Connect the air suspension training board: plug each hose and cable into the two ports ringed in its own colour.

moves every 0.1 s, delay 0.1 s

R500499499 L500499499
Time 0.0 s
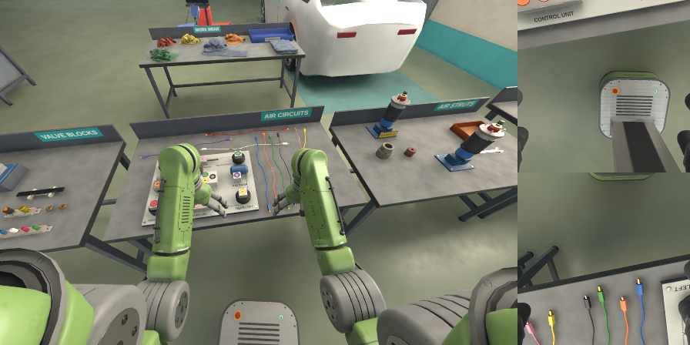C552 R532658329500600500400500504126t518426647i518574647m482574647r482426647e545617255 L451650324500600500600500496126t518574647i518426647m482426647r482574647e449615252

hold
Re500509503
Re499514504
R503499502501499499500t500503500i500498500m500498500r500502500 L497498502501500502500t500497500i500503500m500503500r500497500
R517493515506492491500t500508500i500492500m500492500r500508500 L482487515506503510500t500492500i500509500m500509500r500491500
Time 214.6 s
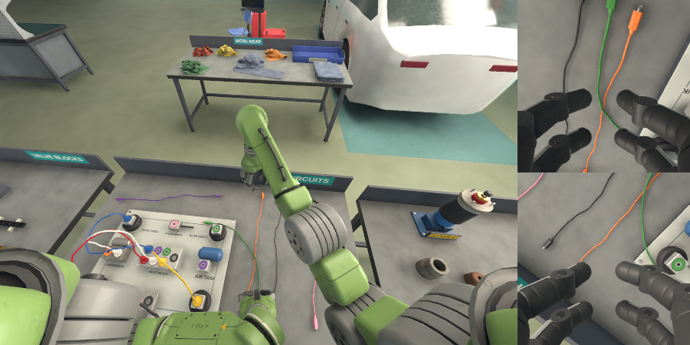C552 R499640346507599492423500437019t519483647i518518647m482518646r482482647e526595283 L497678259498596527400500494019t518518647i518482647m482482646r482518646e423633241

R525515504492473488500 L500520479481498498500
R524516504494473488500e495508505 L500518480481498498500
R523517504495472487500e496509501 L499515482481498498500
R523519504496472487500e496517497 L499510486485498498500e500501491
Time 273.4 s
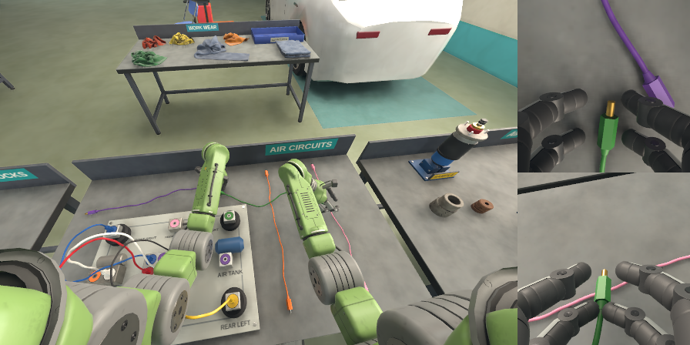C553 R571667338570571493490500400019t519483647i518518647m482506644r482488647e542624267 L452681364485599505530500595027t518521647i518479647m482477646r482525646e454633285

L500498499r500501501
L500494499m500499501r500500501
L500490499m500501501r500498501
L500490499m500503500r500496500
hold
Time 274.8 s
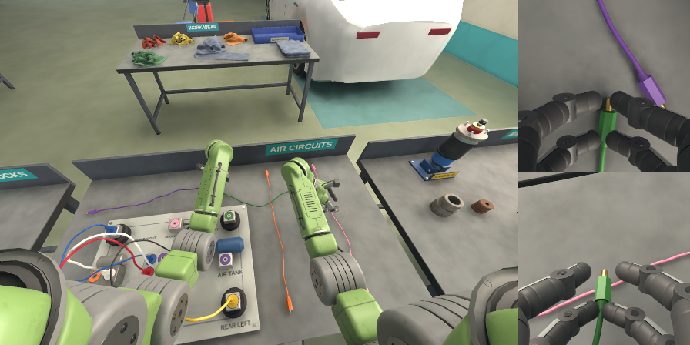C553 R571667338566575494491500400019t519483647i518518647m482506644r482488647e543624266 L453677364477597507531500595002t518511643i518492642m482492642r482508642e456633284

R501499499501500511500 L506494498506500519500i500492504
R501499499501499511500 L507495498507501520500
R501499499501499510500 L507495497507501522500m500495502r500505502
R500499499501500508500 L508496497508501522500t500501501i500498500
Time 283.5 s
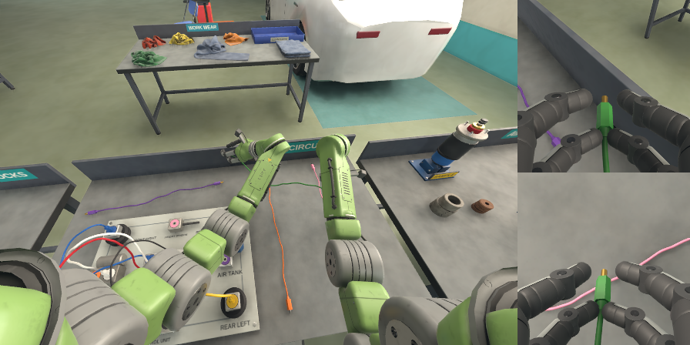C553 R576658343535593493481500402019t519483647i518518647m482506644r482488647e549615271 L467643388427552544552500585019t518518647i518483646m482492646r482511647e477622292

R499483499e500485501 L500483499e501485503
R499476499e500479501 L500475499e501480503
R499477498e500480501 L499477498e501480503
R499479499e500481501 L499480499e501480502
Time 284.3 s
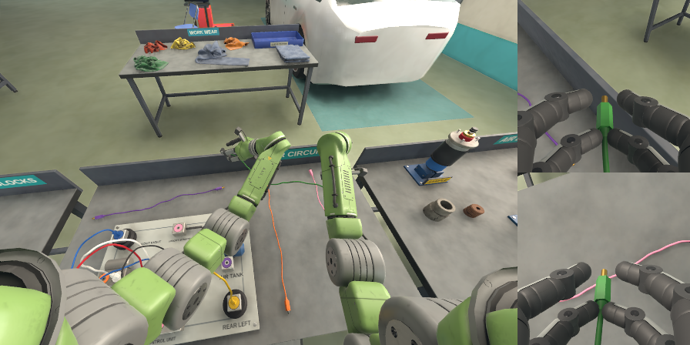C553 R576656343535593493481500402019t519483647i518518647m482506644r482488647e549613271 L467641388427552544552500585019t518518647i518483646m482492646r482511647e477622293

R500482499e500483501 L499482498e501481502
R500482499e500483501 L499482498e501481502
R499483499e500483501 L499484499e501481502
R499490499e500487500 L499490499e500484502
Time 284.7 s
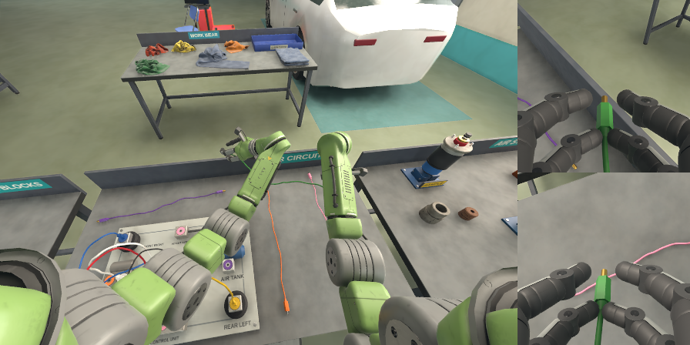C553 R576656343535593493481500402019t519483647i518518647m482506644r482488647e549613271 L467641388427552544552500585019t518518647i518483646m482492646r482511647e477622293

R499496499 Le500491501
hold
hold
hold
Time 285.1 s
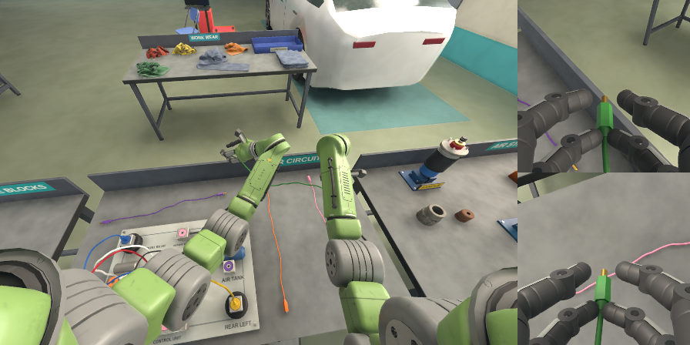C553 R576658343535593493481500402019t519483647i518518647m482506644r482488647e549614271 L467643388427552544552500585019t518518647i518483646m482492646r482511647e477622293

hold
hold
B497506500
B494516501
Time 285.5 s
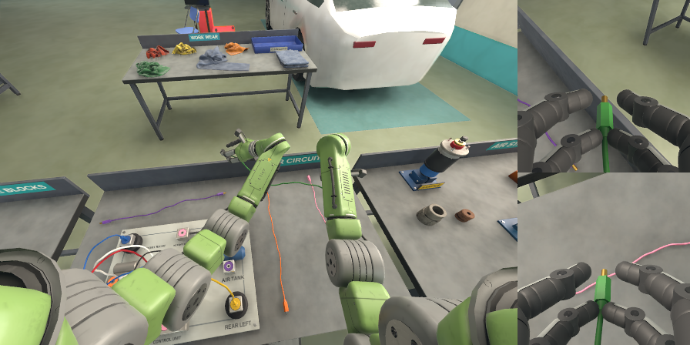C553 R576658343535593493481500402019t519483647i518518647m482506644r482488647e549614271 L467643388427552544552500585019t518518647i518483646m482492646r482511647e477622292

B490528502
B486538503
B482547503
B480554504
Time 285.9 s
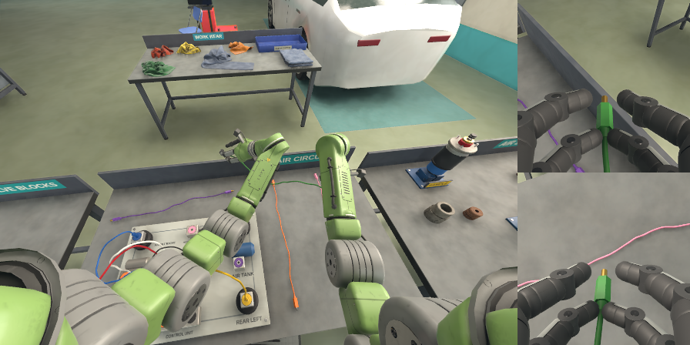C553 R574658342535593493481500402019t519483647i518518647m482506644r482488647e550614271 L466643387427552544552501585019t518518647i518483646m482492646r482511647e477623292

B479559504
B477562505
B476564505
B476564505
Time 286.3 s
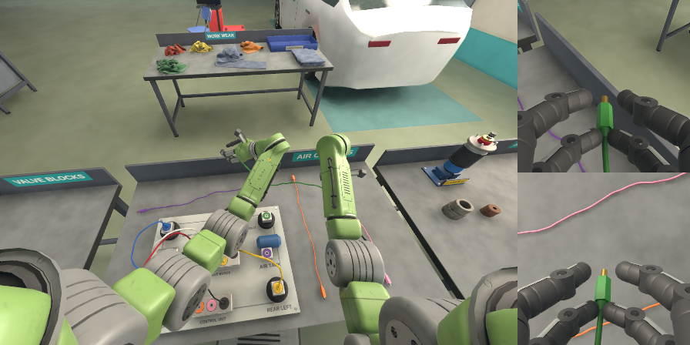C553 R576658343535593493481500402019t519483647i518518647m482506644r482488647e553614272 L467643388427552544552500585019t518518647i518483646m482492646r482511647e480622293

B477563504
B477560504
B479555504
B482548504
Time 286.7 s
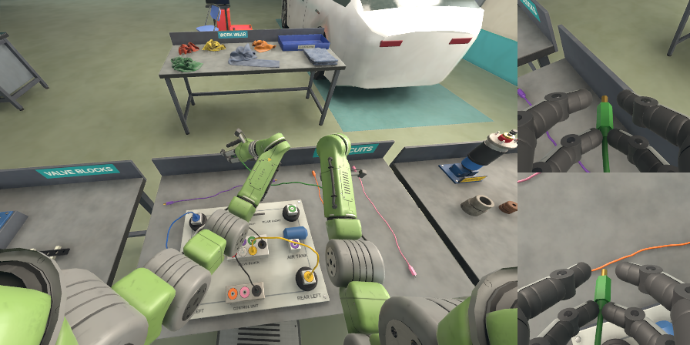C553 R576657343535593493481500402019t519483647i518518647m482506644r482488647e553614272 L468643388427552544552500585019t518518647i518483646m482492646r482511647e481622294

B486539503
B489530502
B493520501
B497509501
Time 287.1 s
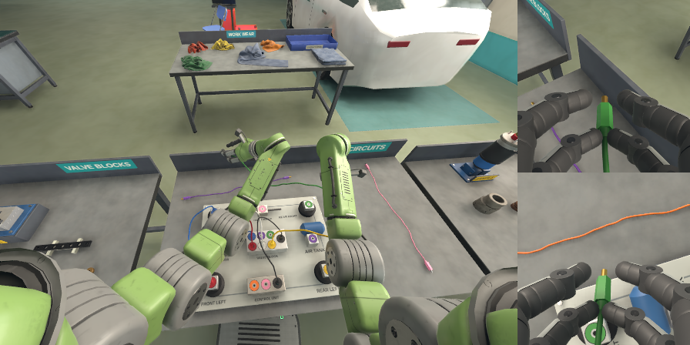C552 R577657343536593493481500402019t519483647i518518647m482506644r482488647e552614272 L468643388427553544552500585019t518518647i518483646m482492646r482511647e480622293

hold
hold
L502499499500499500500
hold
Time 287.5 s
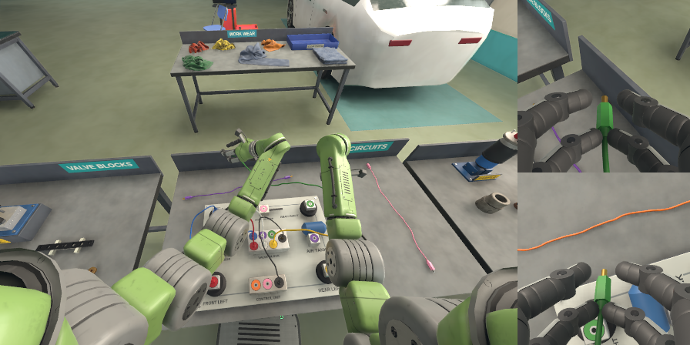C553 R576658343535593493481500402019t519483647i518518647m482506644r482488647e549614271 L467643388427552544552501585019t518518647i518483646m482492646r482511647e476622292

hold
L497499498
hold
hold
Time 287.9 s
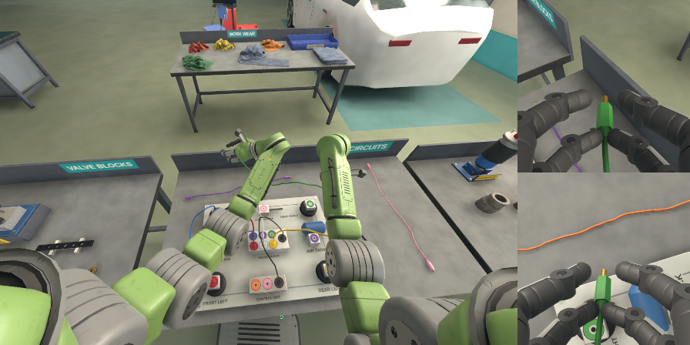C553 R576657343535593493481500402019t519483647i518518647m482506644r482488647e550614271 L467643388427553544552500586019t518518647i518483646m482492646r482511647e477622293

hold
hold
hold
hold
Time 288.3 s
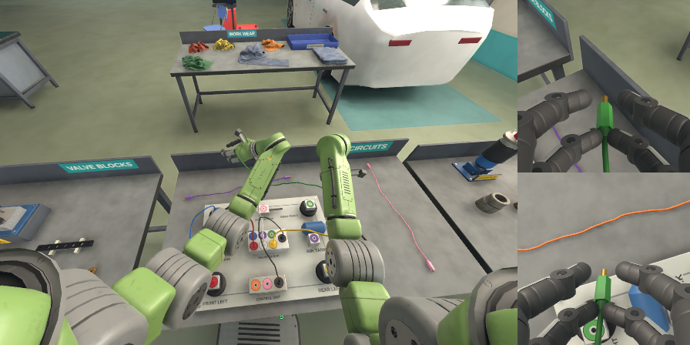C553 R576658343535593493481500402019t519483647i518518647m482506644r482488647e549614271 L467643388427552544552500586019t518518647i518483646m482492646r482511647e477622293

hold
L503497494498501496500
L509494489495501492500
R499499499501500503500 L516490482492501486500
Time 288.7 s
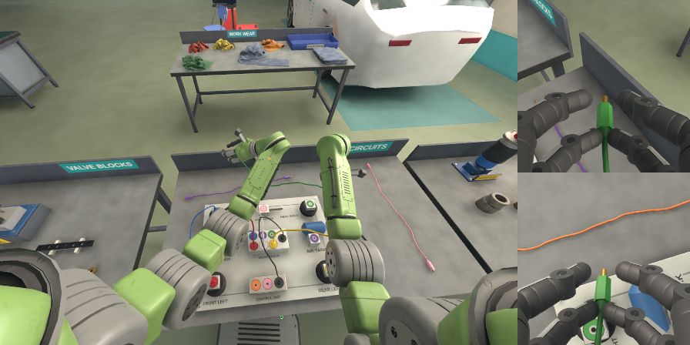C553 R576658343535593493481500402019t519483647i518518647m482506644r482488647e549614271 L468642386429556543552500585019t518518647i518483646m482492646r482511647e477622292

R498500500502499507500 L521486476489502481500
R496501502504499512500 L524486473487502478500
R495502503505498516500 L525486472486502478500
R494502503505498518500 L525488473485502478500
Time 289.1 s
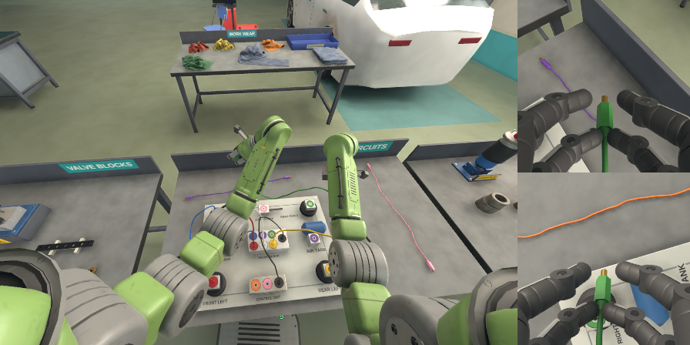C553 R574658344523597497482501402019t519483647i518518647m482506644r482488647e551614271 L478638377448579534555499584019t518518647i518483646m482492646r482511647e477619292

R493504504505498519500 L526489474485503478500
R493505505505498518500 L527490474485503479500
R492506505505499518500 L528491473485502479500
R490509504505499518500 L529493473485501479500
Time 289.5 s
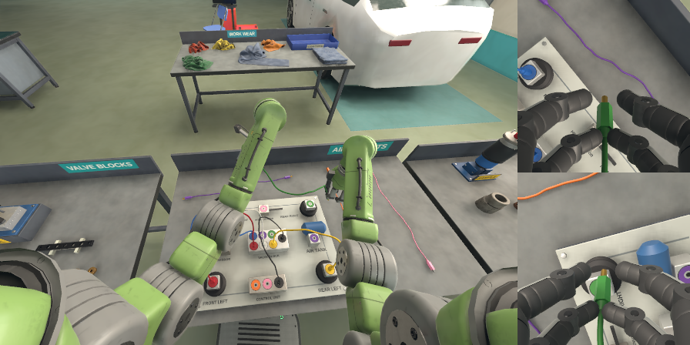C553 R571661346497600504485504401019t519483647i518518647m482506644r482488647e555613270 L490634365476595518558499581019t518518647i518483646m482492646r482511647e474610292

R489512504505499517500 L530494472484501478500
R488516504504500516500 L532497472484501479500
R487519504503500514500 L533500473485501480500
R489523503503500511500 L534506476487500482500
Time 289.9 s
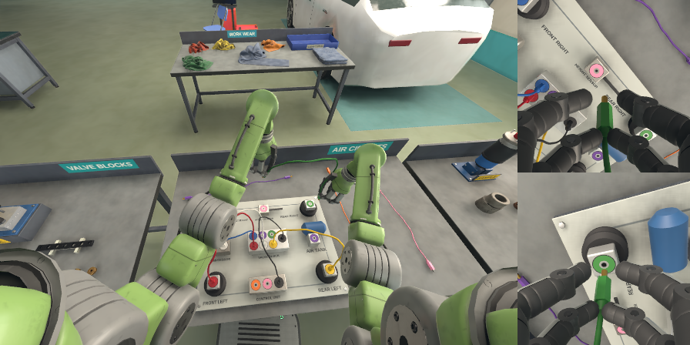C553 R566667349473596510484506401019t519483647i518518647m482505644r482488647e558615270 L504633354505600497560499580019t518518647i518483646m482492646r482511647e471598290

R491523503503500509500 L532509479489500484500
R494518501 L525508485492500489500
R497511499501500502500 L516506491495499493500
R498505499 L507503495
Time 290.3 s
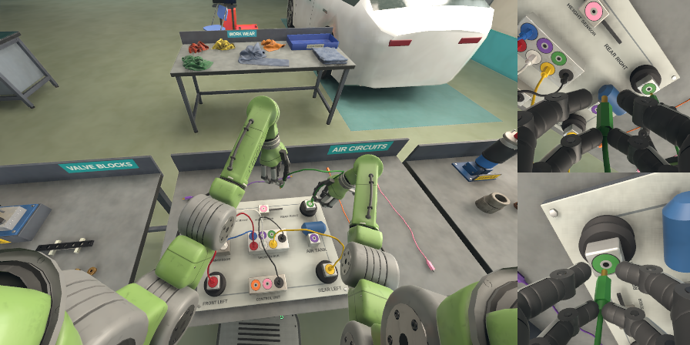C553 R563675350463592513483507402019t519483647i518518647m482505644r482488647e559619269 L517636346523596484560499580019t518518647i518483646m482492646r482511647e471598289

Le499483498
hold
Le499482499
L499500499
Le498481499
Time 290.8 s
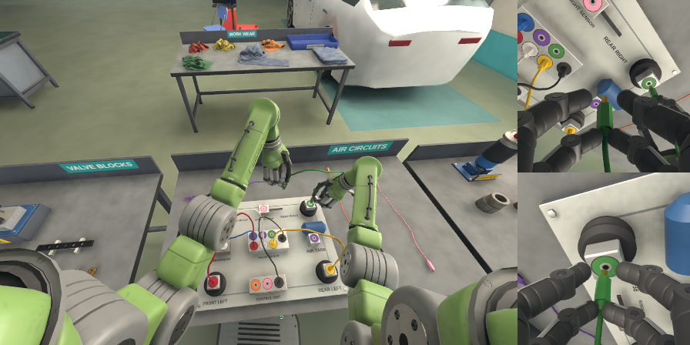C553 R562676350463592513484507402019t519483647i518518647m482505644r482488647e559620269 L518636346525595483559499581019t518518647i518483646m482492646r482511647e471599289

Le498481499
hold
R498499499
hold
hold
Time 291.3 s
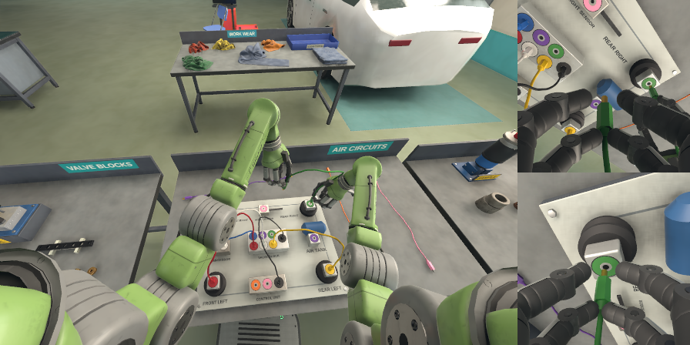C553 R562676350463592513484507402019t519483647i518518647m482505644r482488647e559620269 L518637346525595483559499581019t518518647i518483646m482492646r482511647e471599289

hold
R498501498
R498504498500500499500
R498506498
R498506499
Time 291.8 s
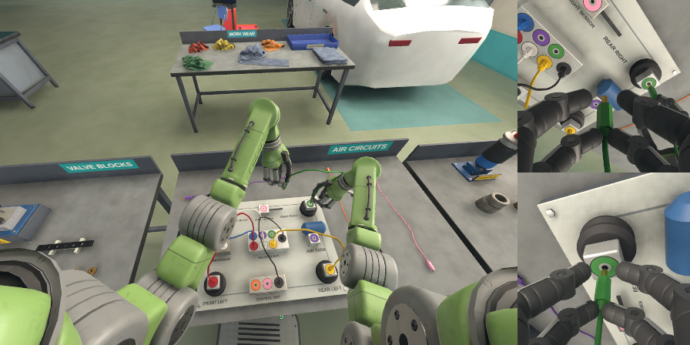C553 R562677350463592513484507402019t519483647i518518647m482505644r482488647e559621269 L518637346525595483559499581019t518518647i518483646m482492646r482511647e471599289

R498507499496500500500
R498509499493500501500
R497514498494500501500m500496499
R497519497m500494499
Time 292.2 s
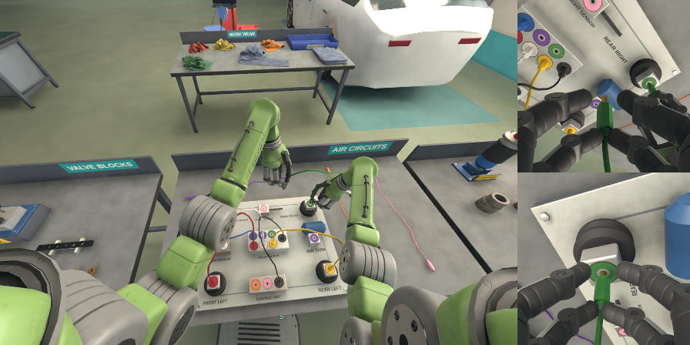C552 R562680350463592509484503401019t519483647i518518647m482505643r482488647e560620272 L518637346525595483559499581019t518518647i518483646m482492646r482511647e471599289

R497520496m500492499
R497519495m500489498
R496519495m500486498
Rm500487499 L500500502499500500500
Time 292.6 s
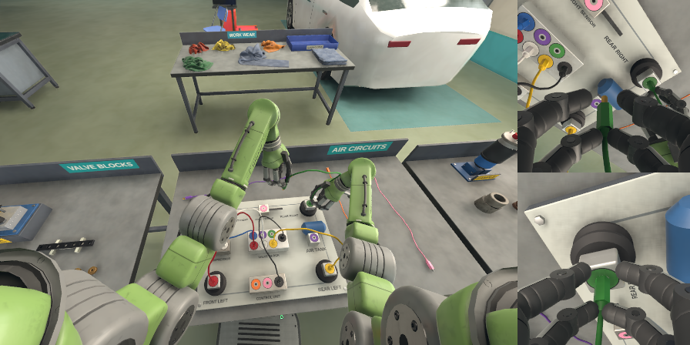C552 R562682352461592508483502401019t519483647i518518647m482505643r482488646e560621274 L518637346525595483559499581019t518518647i518483646m482492646r482511647e471599291

hold
L500501503
hold
hold
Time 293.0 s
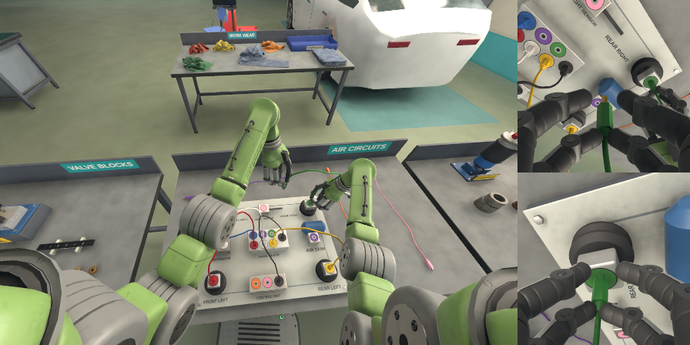C552 R562682352461592509484502401019t519483647i518518647m482503643r482486647e561621275 L518636347525595483559499581019t518518647i518483646m482492646r482511647e472599292

R497513498
R499506498
R499501500
R500497500m500500498
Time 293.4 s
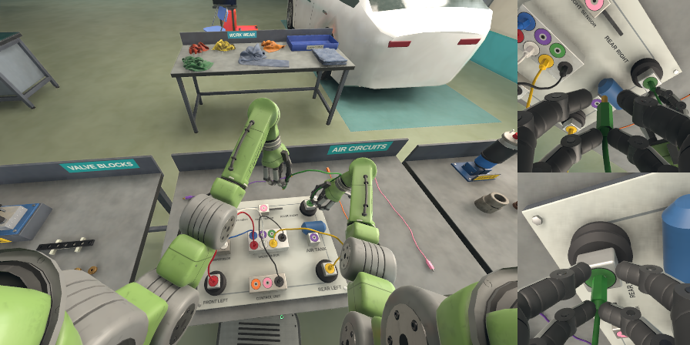C552 R562681351461592507484501401019t519483647i518518647m482503645r482486647e560621274 L518637346525595482559499581019t518518647i518483646m482492646r482511647e471598291

R500497500m500501496
R499498499m500503497
Rm500498495
Rm500491494
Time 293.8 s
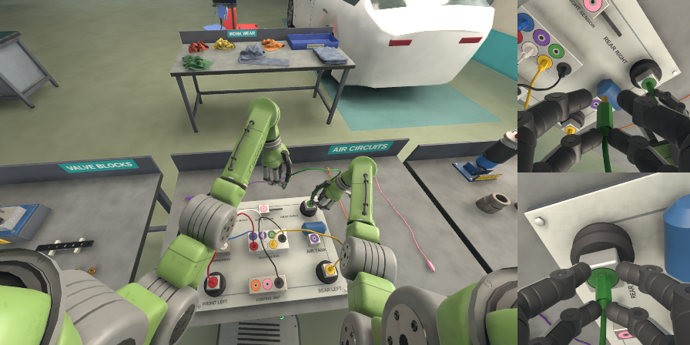C553 R562681350462592506483500401019t519483647i518518647m482509644r482491646e560620272 L518637345525595482559500581019t518518647i518483646m482492646r482511647e471598289

Rm500484493
Rm500490498
Rm500490499
Rm500487499
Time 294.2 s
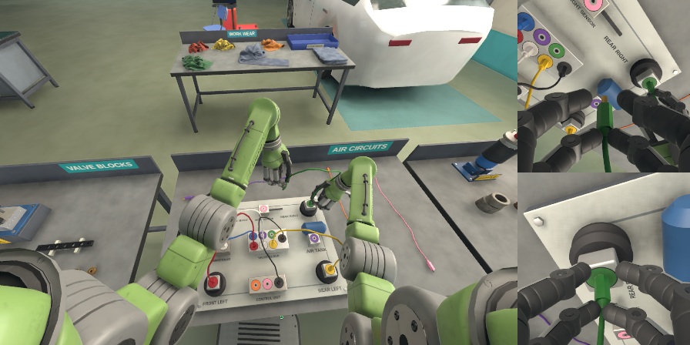C553 R562681350462592506483500401019t519483647i518518647m482506643r482489647e560620272 L518637345525595482559499581019t518518647i518483646m482492646r482511647e471598289

Rm500502503r500495499
R499500500m500517503r500493499
R500500501m500521503r500493498 L499499499
R502495500r500495500 L498494498500504499500
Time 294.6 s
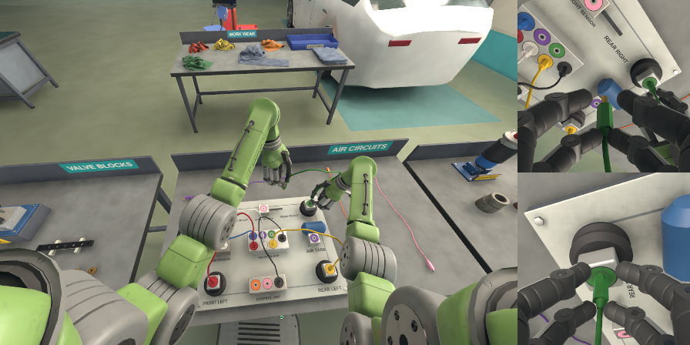C553 R562681350462592506483500401019t519483647i518518647m482511646r482484647e560620273 L518637346525595482559499581019t518518647i518483646m482492646r482511647e471598289

R505486499m500504500r500499500e501499502 L497491498500508499500e500487503
R508473499m500497499 L502502507498512497500
R511463500500499499500 L509520516496514495500
R510459503499497497500r500501500 L507537512496516495500
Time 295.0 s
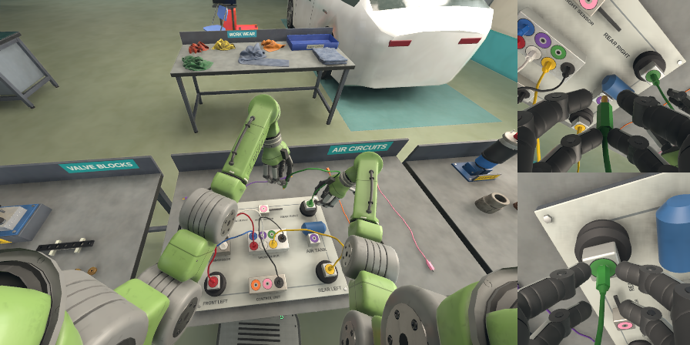C552 R565673350462592507483500401019t519483647i518518647m482520647r482482646e561619274 L519637348525594477569499572019t518518647i518483646m482492646r482511647e472595292

R507459506499496496500 L500547499497516496500
R506464502m500499500 L491549480499514497500
R507471496500500500500 L484545465500512498500
R506481493500501501500 L481542456500511499500
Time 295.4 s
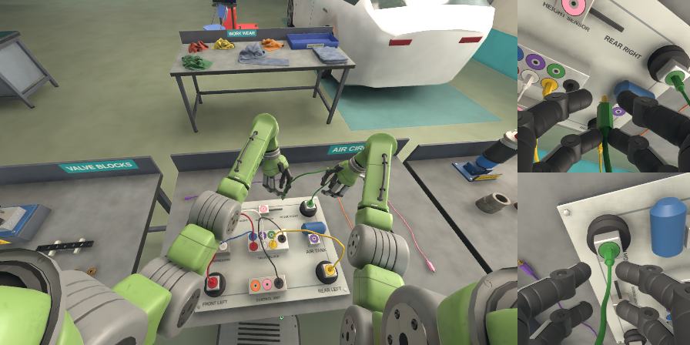C553 R568658351466594505487500401019t519483647i518518647m482518646r482482646e562610275 L518656344524592468583498556019t518518647i518483646m482492646r482511647e473604294

R503490495500501501500e503491501 L482541454500510500500
R501497498e502493502 L484541460500509500500
L486540467499508500500
L490532479499505500500
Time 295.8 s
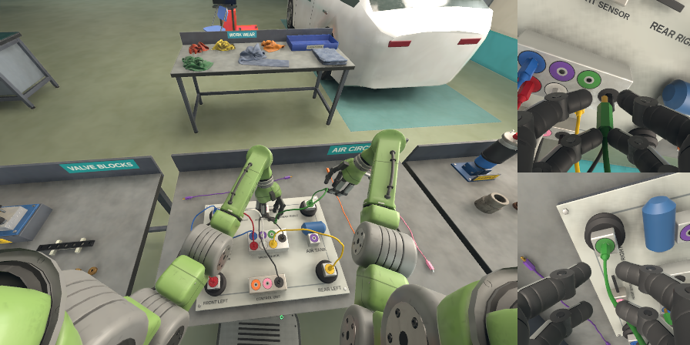C552 R570655351465593505486500401019t519483647i518518647m482518646r482482646e564606277 L511673328519592465590498544019t518518647i518483646m482492646r482511647e467619282

L495522488499503500500
L498511495
L499503497
hold
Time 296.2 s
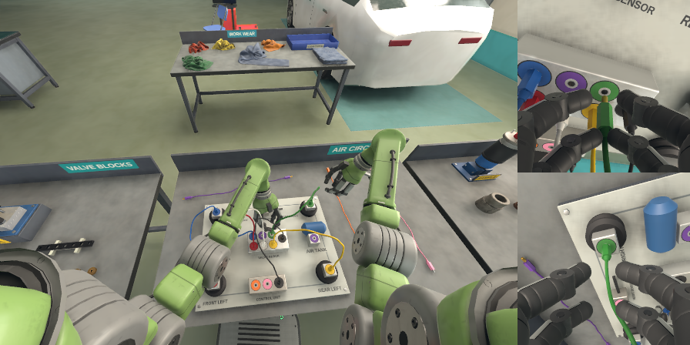C553 R570655351465593505486500401019t519483647i518518647m482518646r482482646e563606276 L510681323518591463592498540019t518518647i518483646m482492646r482511647e465625276

hold
hold
hold
hold
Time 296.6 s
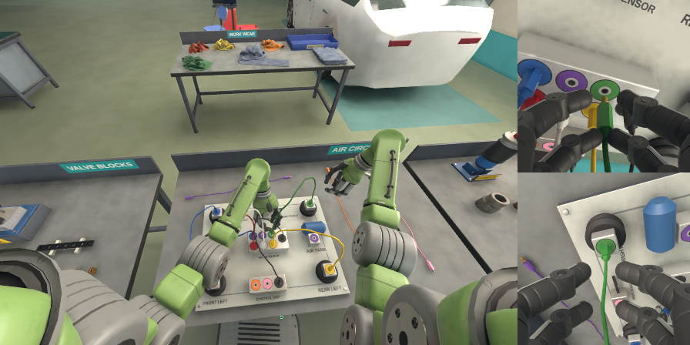C553 R570655351465593505486500401019t519483647i518518647m482518646r482482646e563606276 L510681323518591463592498540019t518518647i518483646m482492646r482511647e465625276

hold
L499502499501500500500
L499505499
L499506499
L499506500
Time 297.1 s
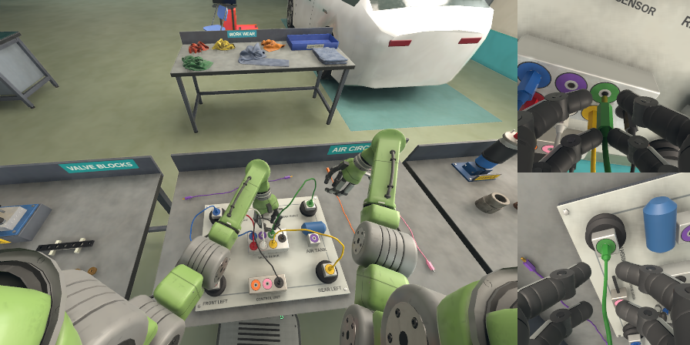C553 R570655351465593505486500401019t519483647i518518647m482518646r482482646e563606276 L509682323518591464592498540019t518518647i518483646m482492646r482511647e465626276

L500508499500500501500
L500509498500500502500
R499499499 L499514496
L498519494
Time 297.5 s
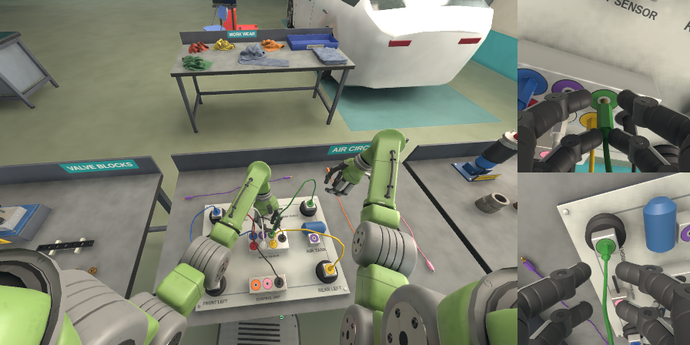C553 R570655351465593505486500401019t519483647i518518647m482518646r482482646e564606277 L510685323517592464592499540019t518518647i518483646m482492646r482511646e466627276

L497520494
L497521494m500509496
L497521494m500513496
Lm500517495
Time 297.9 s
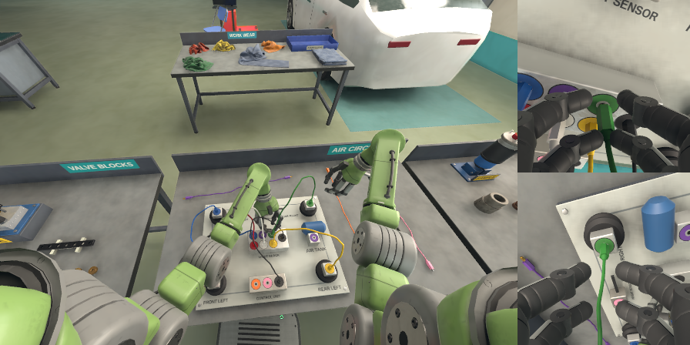C552 R570655352465593505486500401019t519483647i518518647m482518646r482482646e564606278 L511687325518591464592497540019t518518647i518483646m482492643r482513645e466628279

L497518494m500516496
R500500501 L500501500500500500500m500516497
R500500500 Lm500517496
Lm500509496
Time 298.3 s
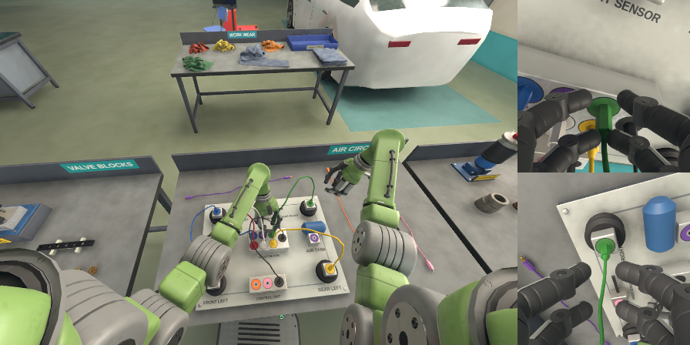C552 R570655351465593505486500401019t519483647i518518647m482518646r482482646e564606278 L510687324518591462592498540019t518518647i518483646m482491646r482511646e466628278

Lm500516491
Lm500517491
L499502498r500487494
L499501498
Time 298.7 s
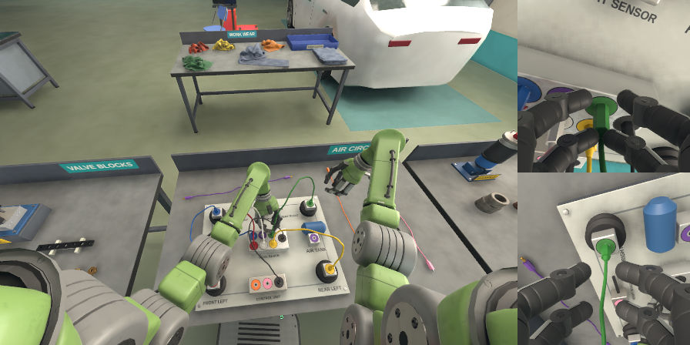C552 R570655351465593505486500401019t519483647i518518647m482518646r482482646e563606277 L510687324518591463592498540019t518518647i518483646m482489647r482507645e466628278

L499500498m500517491
L498500498501500501500
L498499497
L497498497501500502500
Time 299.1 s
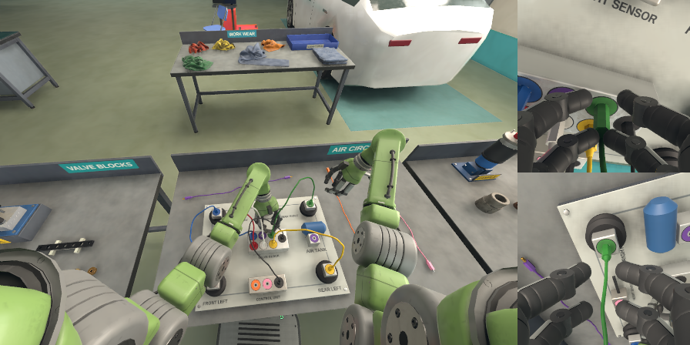C553 R570655351465593505486500401019t519483647i518518647m482518646r482482646e563606276 L510687324518591463592498540019t518518647i518483646m482489646r482508645e466628277

L497498496
L498498496500500502500
hold
Lm500515492
